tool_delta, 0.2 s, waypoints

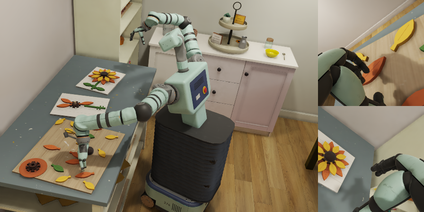R -55 874 2036, 0 100 0, -87 0 50, 81, tips 13 -10 103, 18 89 104, 3 90 105. L -250 1142 1133, 1 100 -1, -27 1 96, 25, tips 13 -13 91, 13 -65 91, 5 -37 62. Base. Camera 1173, 6 56 83, 100 -10 0

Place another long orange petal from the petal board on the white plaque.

Rt500500500 L498470504501500496500t500500500i500500500m500500500 B500500500
